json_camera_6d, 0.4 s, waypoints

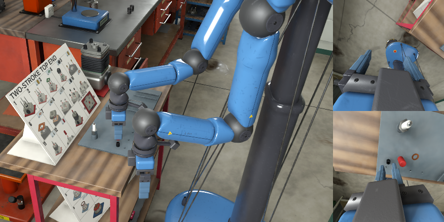R -181 85 1417, -9 81 58, -12 -59 80, 21. L -72 211 1134, -8 81 58, -13 -59 80, 94. Base. Camera 1775, 8 -81 -58
{"right": {"position": [-0.181, 0.085, 1.417], "rotation": [-0.989, 0.001, -0.146, -0.119, -0.591, 0.798], "gripper": 0.021}, "left": {"position": [-0.072, 0.211, 1.134], "rotation": [-0.989, 0.009, -0.151, -0.127, -0.586, 0.800], "gripper": 0.094}, "base": [0.000, 0.000, 0.000]}

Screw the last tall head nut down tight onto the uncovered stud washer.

{"right": {"position": [-0.184, 0.116, 1.440], "rotation": [-0.978, -0.177, 0.107, 0.189, -0.558, 0.808], "gripper": 0.021}, "left": {"position": [-0.072, 0.211, 1.134], "rotation": [-0.989, 0.009, -0.151, -0.127, -0.586, 0.800], "gripper": 0.094}, "base": [0.000, 0.000, 0.000]}
